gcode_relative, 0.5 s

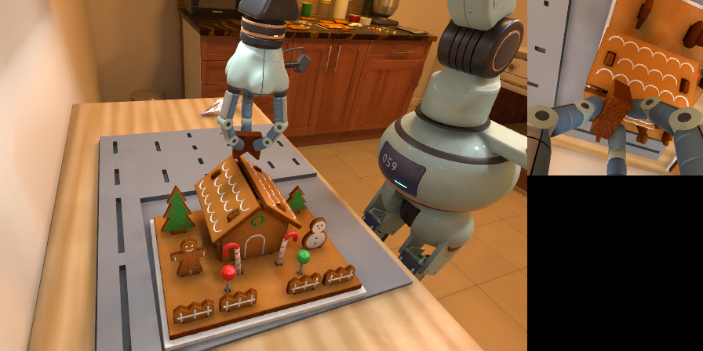R 531 74 204, 4 -5 -100, 21 98 -4, 22, tips 0 -21 147, 15 11 145, -15 11 145. Base. Camera 706 514 447, -36 -75 -55, -92 37 10

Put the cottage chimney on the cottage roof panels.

G91 G1 X4.2 Y34.4 Z-11.3 A1.9 B1.3 C9.0 S6.8
